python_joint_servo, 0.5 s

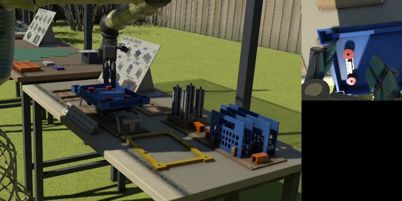R joints 95 22 69 112 -93 -71 109, 605 64 156, 0 -1 -100, -33 -94 1, 76. Torso joints 712. Base. Camera -112 -1554 562, 48 83 -27, 87 -49 5
arm.servo_j([1.654, 0.386, 1.206, 1.953, -1.626, -1.242, 1.896])
arm.gripper.move(0.076)
torso.move(0.712)
base.move(0.000, 0.000, 0.000)

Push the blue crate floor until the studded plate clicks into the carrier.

arm.servo_j([1.663, 0.409, 1.197, 1.983, -1.640, -1.240, 1.537])
arm.gripper.move(0.080)
torso.move(0.715)
